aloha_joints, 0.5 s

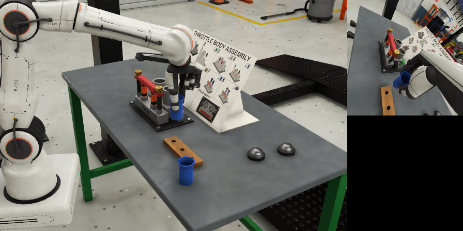R joints -3 3 105 19 77 -108, 533 168 156, 0 3 -100, 26 96 3, 34, tips 21 34 176, 34 90 178, 9 90 178, -14 61 79, -31 60 72. Torso joints 360. Base. Camera 401 -1045 764, 9 87 -48, 99 -10 0
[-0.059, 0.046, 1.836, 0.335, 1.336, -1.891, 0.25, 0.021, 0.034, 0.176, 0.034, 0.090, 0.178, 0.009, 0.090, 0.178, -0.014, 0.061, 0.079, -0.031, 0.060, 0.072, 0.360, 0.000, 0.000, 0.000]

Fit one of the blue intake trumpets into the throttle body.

[-0.261, 0.148, 1.607, 0.296, 1.292, -1.626, 0.14, 0.022, 0.048, 0.174, 0.033, 0.083, 0.176, 0.009, 0.085, 0.176, -0.014, 0.061, 0.079, -0.031, 0.059, 0.072, 0.360, 0.000, 0.000, 0.000]
